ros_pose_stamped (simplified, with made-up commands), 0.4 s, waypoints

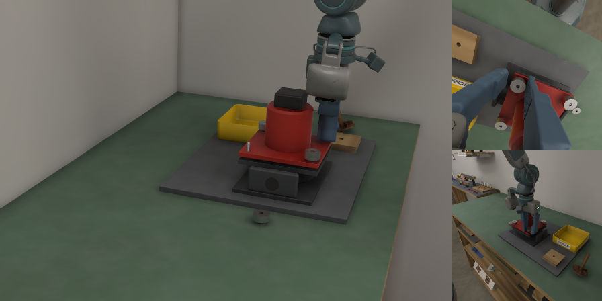R 536 47 89, 0 0 -100, -39 92 0, 35. Camera 40 1086 488, 53 -77 -36, -82 -58 4
pose: {position: {x: 0.5355, y: 0.0469, z: 0.0894}, orientation: {x: 0.199, y: -0.980, z: -0.002, w: 0.000}}
gripper: {position: 0.0355}

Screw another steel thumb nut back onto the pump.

pose: {position: {x: 0.5295, y: 0.0390, z: 0.0903}, orientation: {x: 0.510, y: -0.860, z: 0.000, w: 0.002}}
gripper: {position: 0.0345}
